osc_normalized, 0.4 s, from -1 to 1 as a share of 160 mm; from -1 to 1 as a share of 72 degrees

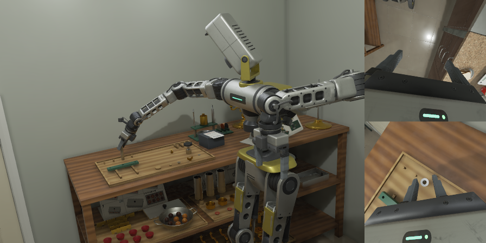R 491 -653 91, 41 -41 -81, -70 -71 0, 36. L 286 442 299, 0 0 -100, 0 100 0, 110. Base. Camera 936 1276 774, -38 -88 -28, -90 42 -9

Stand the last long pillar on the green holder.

[0.001, -0.002, -0.110, 0.000, 0.000, 0.000, 0.35, 0.000, 0.000, 0.000, 0.000, 0.000, 0.000, -1.00, 0.000, 0.000, 0.000]
